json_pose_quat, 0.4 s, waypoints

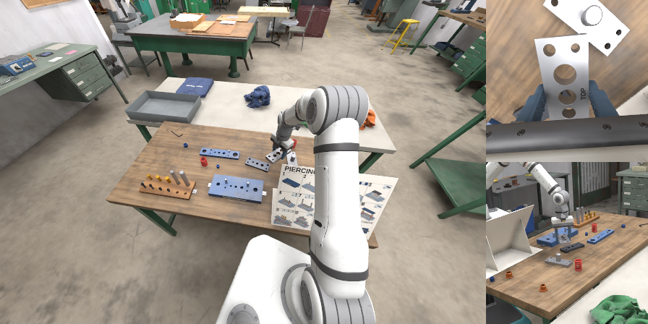R 603 253 101, 0 -1 -100, -46 -89 1, 56. Base. Camera -7 182 766, 56 26 -79, 42 -91 0
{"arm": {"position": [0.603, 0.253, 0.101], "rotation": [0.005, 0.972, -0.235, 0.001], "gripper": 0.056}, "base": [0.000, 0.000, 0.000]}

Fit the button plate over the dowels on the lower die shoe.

{"arm": {"position": [0.499, 0.350, 0.101], "rotation": [0.005, 0.892, -0.451, -0.001], "gripper": 0.046}}
